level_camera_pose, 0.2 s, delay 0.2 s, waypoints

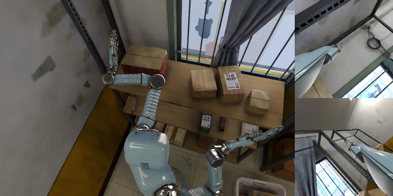R 351 922 357, 15 -17 98, 89 -41 -20, 54, tips 58 140 61, 29 204 87, 5 218 91, -19 206 88, -45 176 76. L -251 849 863, 93 -15 33, 36 19 -91, 54, tips 57 -140 60, 29 -204 87, 5 -218 91, -19 -206 88, -45 -175 76. Camera 1683, -12 87 49, 99 14 0
R588731339515483598589459480054t500500500i500500500m500500500r500500500l500500500 L437712466593485533536519409054t500500500i500500500m500500500r500500500l500500500

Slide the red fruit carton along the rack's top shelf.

R588730339515483597589460480053t498501500i500499501m500499501l500500499 L431727467596489526528515405055i500501501m500501501
